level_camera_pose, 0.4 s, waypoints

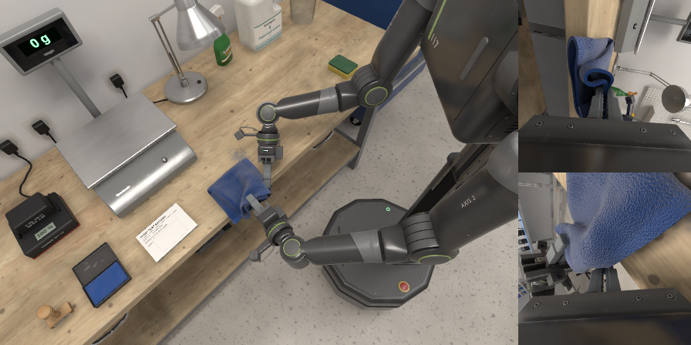R -39 822 456, -7 67 -74, 5 74 67, 4. L -83 799 390, -55 22 80, -21 -97 12, 5. Camera 1743, -7 85 51, 100 8 0
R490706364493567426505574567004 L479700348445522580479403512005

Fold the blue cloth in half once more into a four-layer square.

R490706364493567426506574567000 L479698348444520581481402511023
